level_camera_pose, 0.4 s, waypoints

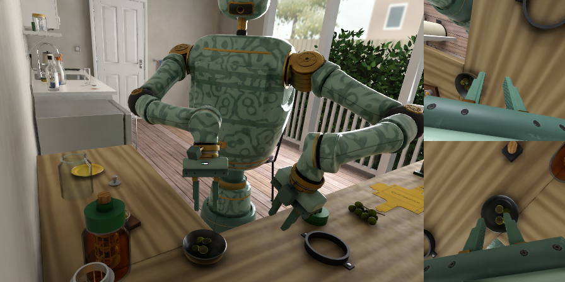R 11 367 580, 7 93 -37, -99 10 6, 35. L 190 368 548, -20 94 28, 54 34 -77, 35. Base. Camera 1304, 2 32 95, 100 -7 0
R503592395507593463401510506035 L548592387480594528554534423035 B500500500

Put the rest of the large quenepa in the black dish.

R503591395507593464401510506035
